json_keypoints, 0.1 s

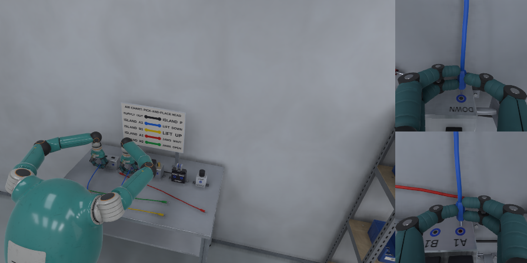R 568 -41 42, -1 0 -100, -7 100 1, 5, tips 0 -13 129, 12 9 131, -12 10 131. L 555 163 43, 0 1 -100, -6 100 1, 5, tips 0 13 130, 12 -9 131, -12 -10 131. Base. Camera -706 -775 1258, 83 19 -52, 27 -96 8
{"right": {"points": [569.7, -41.1, 161.6, 569.1, -53.0, 41.5, 567.3, -28.2, 41.6], "thumb": [0.0, -12.5, 129.5], "index": [11.5, 9.3, 131.0], "middle": [-11.5, 9.8, 130.9]}, "left": {"points": [554.9, 162.3, 163.1, 553.9, 175.7, 43.2, 555.4, 150.7, 43.1], "thumb": [0.0, 12.7, 129.7], "index": [11.5, -9.0, 131.0], "middle": [-11.5, -9.7, 130.7]}, "base": [0.0, 0.0, 0.000]}

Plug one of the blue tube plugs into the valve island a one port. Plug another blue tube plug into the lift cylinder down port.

{"right": {"points": [574.4, -44.1, 162.5, 573.6, -52.5, 42.4, 571.9, -32.6, 42.7], "thumb": [0.0, 4.5, 118.5], "index": [11.5, -7.7, 118.1], "middle": [-11.5, -6.1, 121.4]}, "left": {"points": [558.8, 163.6, 162.1, 558.0, 174.3, 42.2, 559.1, 153.7, 42.1], "thumb": [0.0, -4.9, 117.3], "index": [11.5, 6.9, 119.9], "middle": [-11.5, 6.1, 121.4]}}
